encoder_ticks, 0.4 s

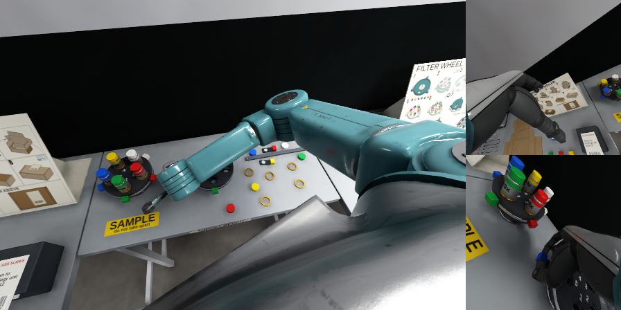R joints 68 19 -100 108 24 -87 99, 424 -28 59, 1 -1 -100, 100 -3 1, 7, tips 18 31 107, 19 61 109, 7 45 62. L joints 108 58 -50 97 80 -112 33, 446 351 529, 0 0 -100, -100 0 0, 96, tips 15 12 123, 21 -106 124, 4 -106 125. Torso joints 391. Base. Head -31 54. Camera 105 -38 588, 51 -31 -81, -52 -85 0
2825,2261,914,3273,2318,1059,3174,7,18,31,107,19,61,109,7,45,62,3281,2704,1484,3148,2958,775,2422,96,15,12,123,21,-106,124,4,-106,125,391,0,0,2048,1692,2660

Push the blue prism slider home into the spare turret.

2834,2283,903,3292,2320,1066,3181,0,19,39,102,20,50,103,7,45,62,3282,2703,1484,3147,2958,774,2422,96,15,12,123,21,-106,124,4,-106,125,391,0,0,2048,1694,2660
